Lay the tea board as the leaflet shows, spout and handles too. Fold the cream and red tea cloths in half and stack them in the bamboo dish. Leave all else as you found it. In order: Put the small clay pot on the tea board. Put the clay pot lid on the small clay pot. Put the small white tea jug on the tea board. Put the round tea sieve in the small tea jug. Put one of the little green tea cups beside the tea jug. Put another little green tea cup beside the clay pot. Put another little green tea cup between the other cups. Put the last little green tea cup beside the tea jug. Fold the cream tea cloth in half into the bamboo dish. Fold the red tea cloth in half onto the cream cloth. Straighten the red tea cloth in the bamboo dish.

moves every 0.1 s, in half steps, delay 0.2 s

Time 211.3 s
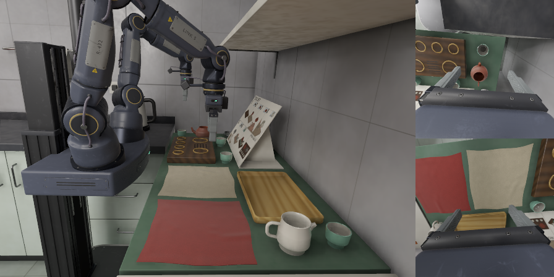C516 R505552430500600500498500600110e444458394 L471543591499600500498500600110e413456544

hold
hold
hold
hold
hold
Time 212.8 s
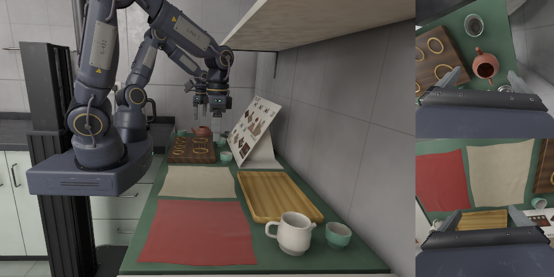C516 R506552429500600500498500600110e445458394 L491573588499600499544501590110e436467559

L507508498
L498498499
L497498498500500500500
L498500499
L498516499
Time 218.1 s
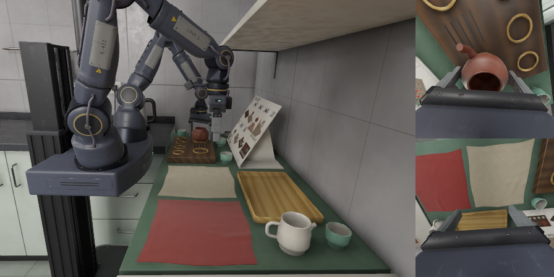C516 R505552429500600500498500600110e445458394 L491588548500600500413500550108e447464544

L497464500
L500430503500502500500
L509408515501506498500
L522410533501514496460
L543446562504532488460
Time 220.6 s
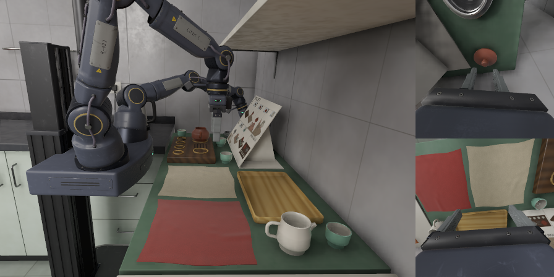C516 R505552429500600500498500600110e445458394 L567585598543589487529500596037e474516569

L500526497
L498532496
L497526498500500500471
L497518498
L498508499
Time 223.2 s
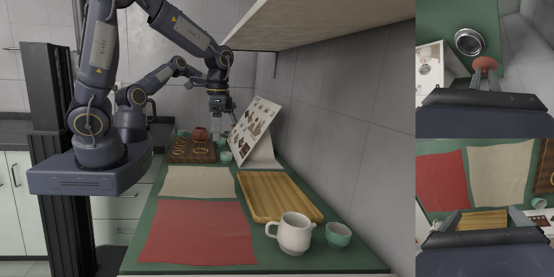C516 R505552430500600500498500600110e445458394 L538578605543589486532500595016e448491577

L429442410499524502500
L431440404499524502500
L432440405500522500500
L434440406500522500500
L433442408499522502500
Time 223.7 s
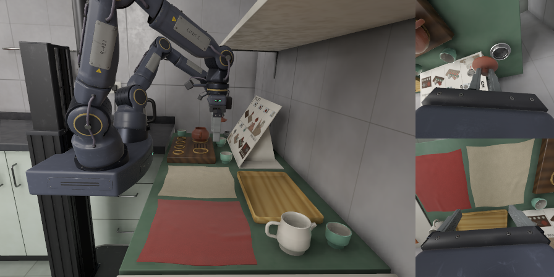C516 R505552429500600500498500600110e445458394 L518563584540589478550500587016e431471566

L434444406499522502500
L432452402498526499500
L431470404497528500500
L437508412499522502500
L448546428499514502500
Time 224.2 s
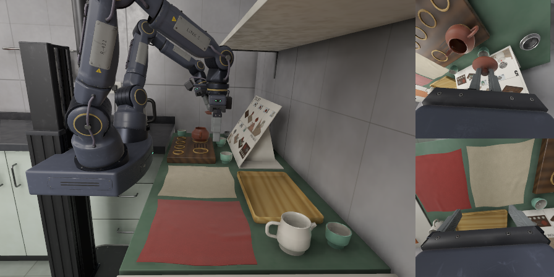C516 R505552429500600500498500600110e445458394 L500550560534589470566499575016e416458549

L468564454500508500500
L485560480
L495536496
hold
hold
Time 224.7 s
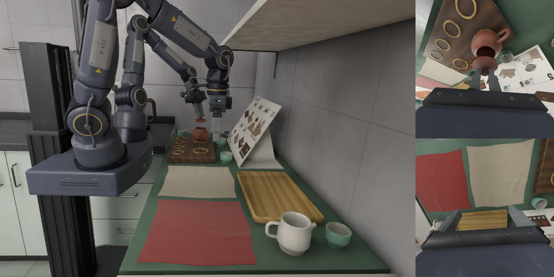C516 R506552429500600500498500600110e445458394 L491562547531589467573500568016e417458549

L498498499
L498502499
L499514502
L500524503498500499500
L499530502
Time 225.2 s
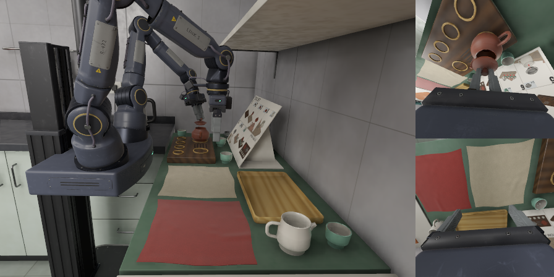C516 R505552429500600500498500600110e445458394 L491563547531589467573500568016e417459550

L497526500500500500518
L498518499
L498510499
L498504499
hold
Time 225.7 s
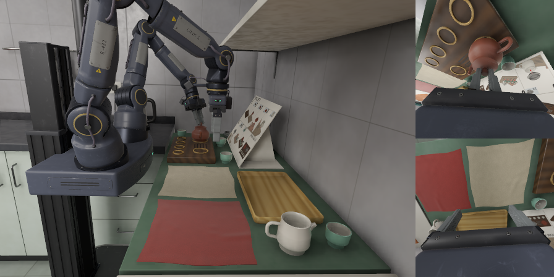C516 R505552429500600500498500600110e445458394 L491570548531589467573500568018e420461555

hold
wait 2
R518510471500502500482 L500468503
R539522439500504500500 L507444511502500501540
R554530413 L533454536508502506540
R561534405500504500500 L557486566514504511540e537530547
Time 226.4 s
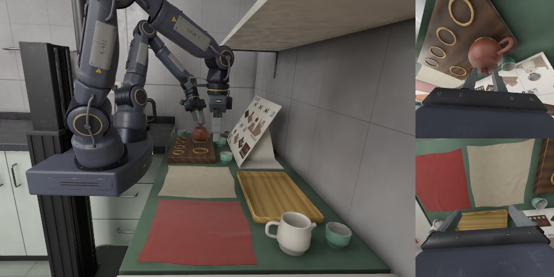C516 R508554426500600500499500600110e447459394 L491567549531589467573500568034e418459552

R566536402500506500500 L571518587518504517538e563550568
R566536402498506499500 L574536593518504517500
R563534402500506497500 L574544590519504515500
R563534399500506497500 L573546591519504515500
R564534398500506500500 L574544590520504516500
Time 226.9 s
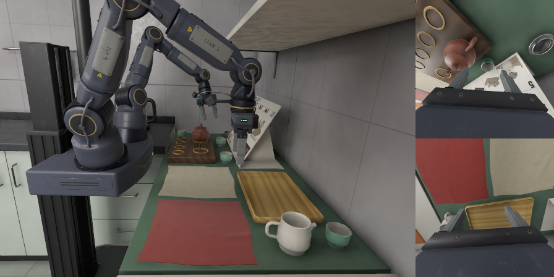C516 R525563401499600500503500600092e459467389 L508568568519596478575500566076e434472566

R566536399500506500500 L576546591520504516500
R564536400498506499500 L574544590520506513500
R562534403498506499500 L568544585518506512500
R555528416 L548544561515504510500
R545524431501504498500 L530544537509502507500
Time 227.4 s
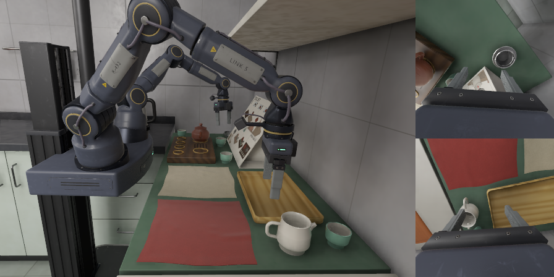C516 R542572374499600500508500600092e473482381 L528580592504600494578500563076e459493571

R523512462 L510526516
R507504485
hold
R497498500498500499500 L498498499
hold
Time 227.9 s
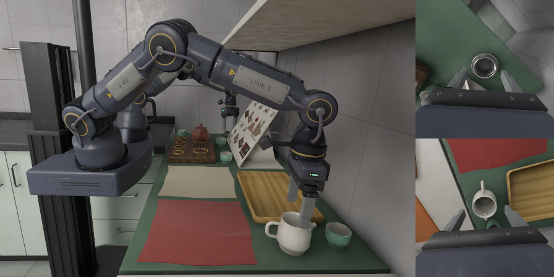C516 R550577363499600501511499599092e478490378 L533587599500600499579501562076e465501571

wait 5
R498498499
hold
hold
R497498500
R497508500
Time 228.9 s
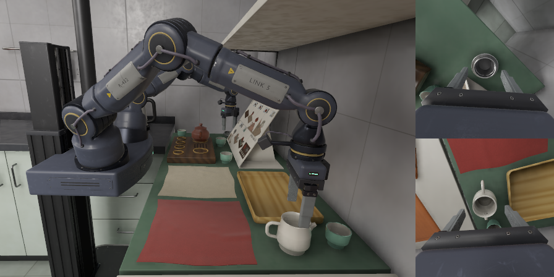C516 R550576363500600500511500599092e478490379 L533587599500600499579501562076e465501571

R498528499500498500500
R497552498
R497566498
R497566498
R498556499
R497538500500500500469
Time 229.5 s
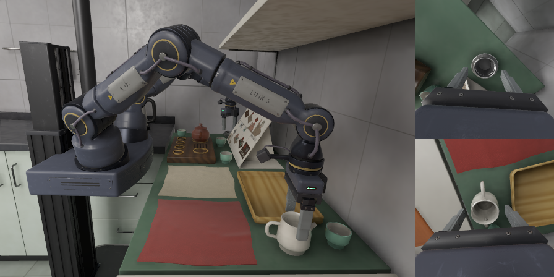C516 R550588362500600500510500600092e481496378 L533587599500600499579501562076e465501571

R497520500
R498506499
hold
hold
hold
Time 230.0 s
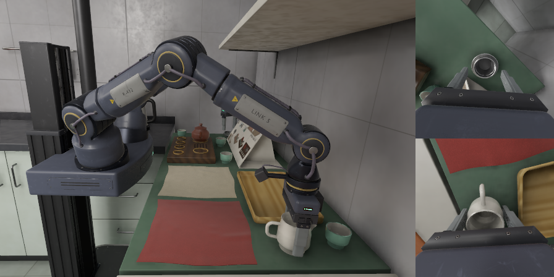C516 R550595362499600500510500600071e483498377 L533587599500600499579501562076e465501571

hold
R498470503
R493444512501498498500
R481436546501484498500 L497498500
R464450581500470500500
R455466607499462502500
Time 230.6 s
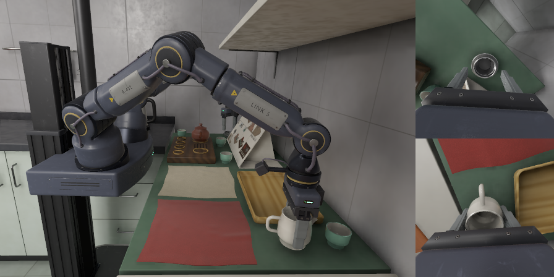C516 R549588364500600500509500600071e479492379 L533587599500600499579501562076e465501571

R453486611500462500500
R452496615500460500500
R452496615500460500500
R450496617502460501500
R451496612502462501500
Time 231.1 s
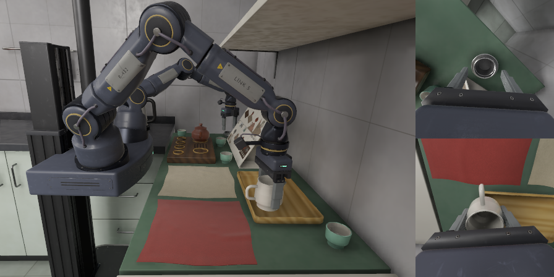C516 R538583393500600500474500597071e473478388 L533587599500600499579501562076e465501571

R451496612500462500500
R451494612500462500500e498488532
R450496617502460501500
R453496613502460501500
R452496615500460500500
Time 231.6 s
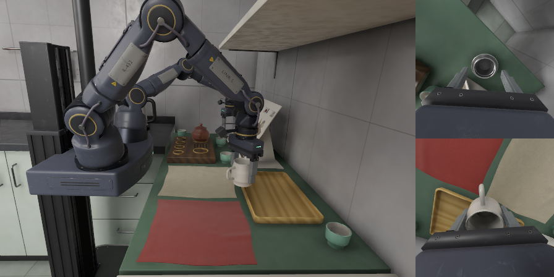C516 R525582423500600499442501581071e471473397 L533587599500600499579501562076e465501571

R450496614500460500500
R450496614500460500500
R453496611502462501500
R451496612502462501500
R452496615503460500500
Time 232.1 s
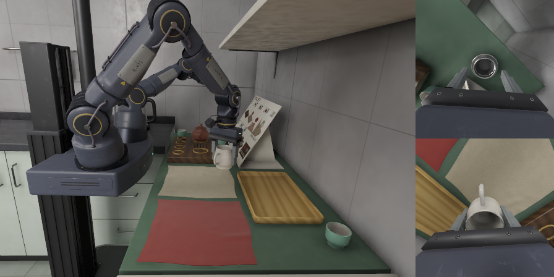C516 R513581454500600499416500555071e472473411 L533587599500600499579501562076e465501571

R452496615501460498500
R450496614500460500500
R451496612500460500500
R451496612503460500500
R456496603503464500500
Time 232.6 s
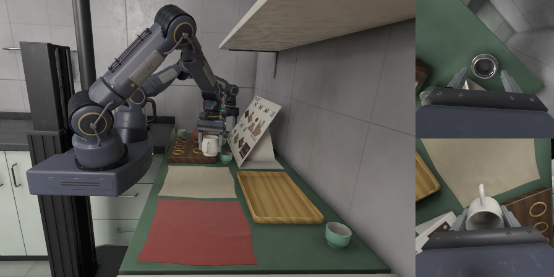C516 R501581484500600499402500521071e474476429 L533587599500600499579501562076e465501571

R464496584500472500500
R477498548500484500500
R490498515
hold
hold
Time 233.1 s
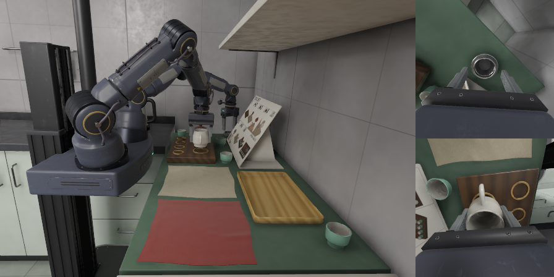C516 R492580505500600499400500497071e474481441 L533587599500600499579501562076e465501571

hold
hold
hold
R498498496
hold
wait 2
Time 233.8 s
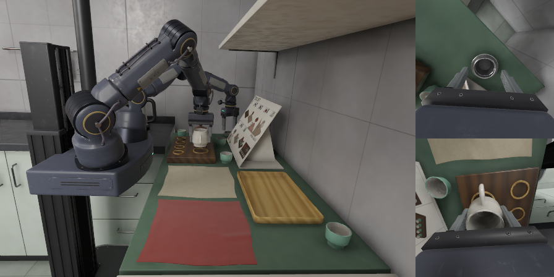C516 R492580505500600500400500497071e474480441 L533587599500600499579501562076e465501571

R502512497500498500500
R504524498
R502530497
R500526497501500498517
R498518499
R498510499
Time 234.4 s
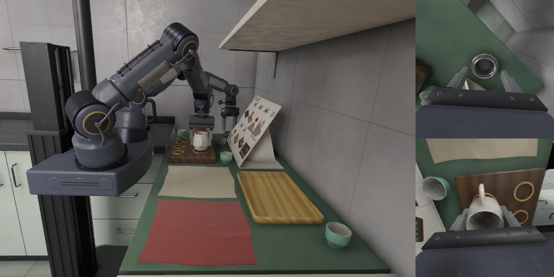C516 R493585505499600500400499496071e475483442 L533587599500600499579501562076e465501571

hold
hold
hold
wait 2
R498466499
R500432497
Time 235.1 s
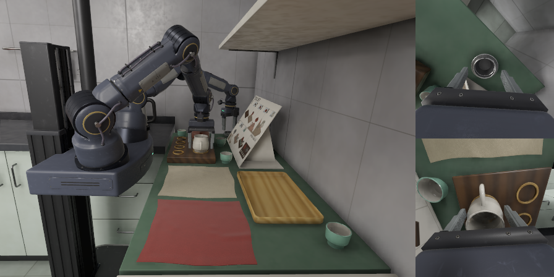C516 R493588505500600500400500496088e476484443 L533587599500600499579501562076e465501571

R507404482500502500500
R519400464500506500484
R540426434502520497500
R555466408504534495500
R563498392505540497500
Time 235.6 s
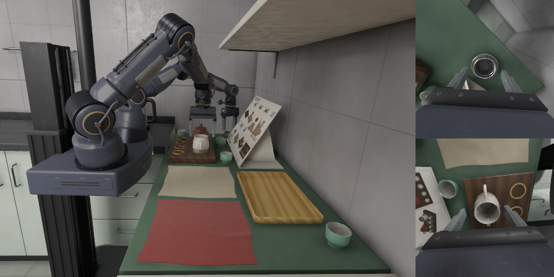C516 R496568500501600501400501499088e471474431 L533587599500600499579501562076e465501571

R563510392507538495500
R566514389505538494500e504496431
R566514389504538495500
R566514389504538495500
R566514389505536494500
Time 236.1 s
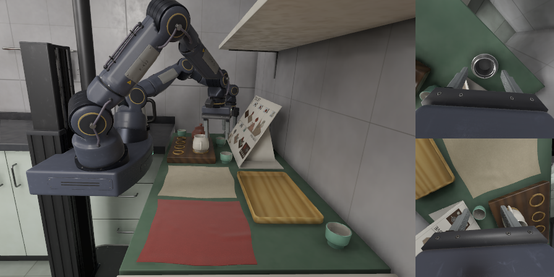C516 R513569473506600504406504534072e470471413 L533587599500600499579501562076e465501571

R565514390505536494500
R565516390505536494500
R567514390505538494500
R566512392504536495500
R566514389504536495500
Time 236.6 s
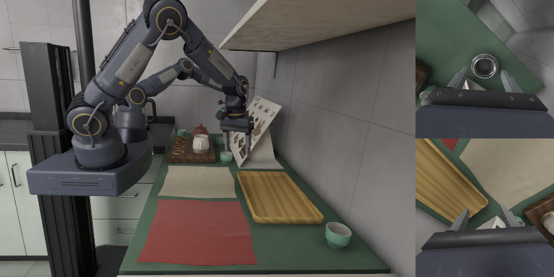C516 R531573444512599506423506563072e471472400 L533587599500600499579501562076e465501571

R567516387505538494500
R565514390505536494500
R566514389505536494500
R565514390505536494500
R565514390505536494500
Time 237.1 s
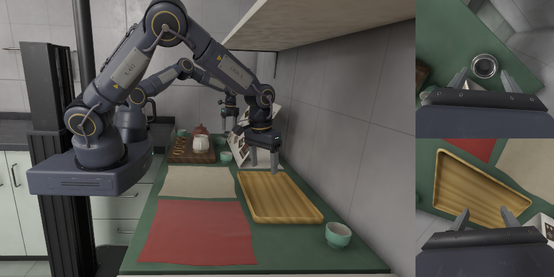C516 R549577415518598505448505585072e475479391 L533587599500600499579501562076e465501571

R567514387505538494500
R566514389505538494500
R565514390505536494500
R563514392504534495500
R559514401504532495500
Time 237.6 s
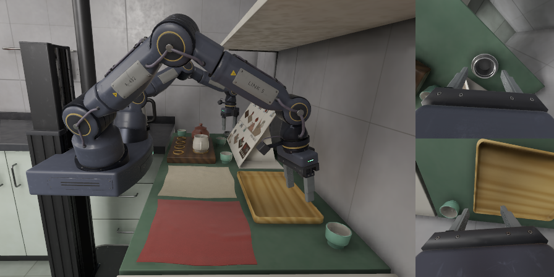C516 R566581386524597502480503598072e482492383 L533587599500600499579501562076e465501571

R549512413504530495500
R530506447501518496500
R509500482500506497500
hold
hold
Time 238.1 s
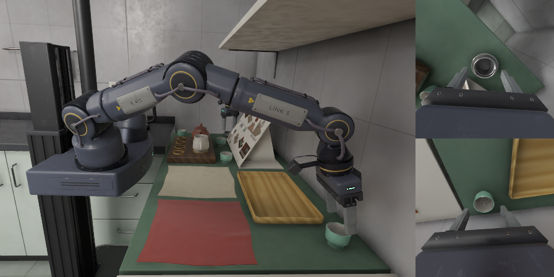C516 R579584365527596499503500600072e488507380 L534587599500600499579501562076e465501571

hold
hold
hold
R499496502
hold
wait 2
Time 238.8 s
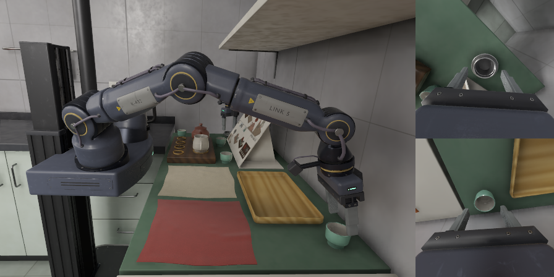C516 R579584366527596499503500600072e488506380 L533587599500600499579501562076e465501571

L498510499
L500522500
L500528500
L498524499501500498471
L498516499
L498508499
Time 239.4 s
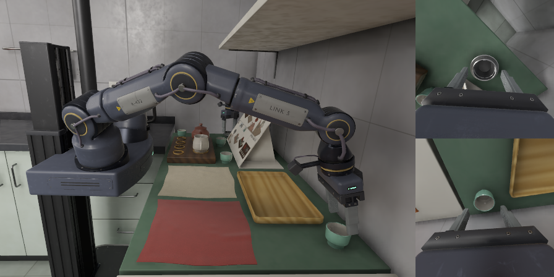C516 R579584366527596499503500600072e488506380 L534592599500600499579501562076e466503572

hold
L498500499
hold
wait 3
L497470498
L495440491
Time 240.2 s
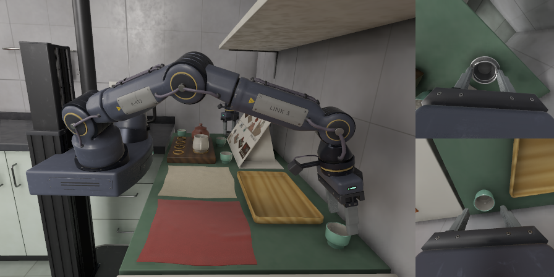C516 R579584366527596499503500600072e488506380 L534593599500600500579500562057e466504572

L487414469
L474408443
L462428419
L455454400
L451474392499500502500
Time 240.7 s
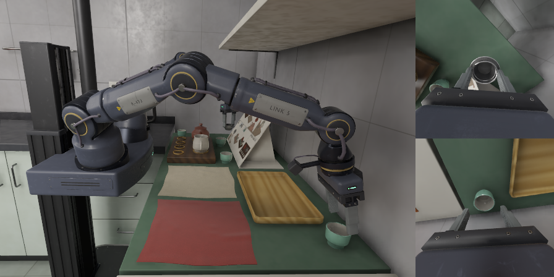C516 R579584366527596499503500600072e488506380 L530576591501600500579499562057e458487567

L449478388
L450482386
L449482385
L449482388e468464472
L449482385
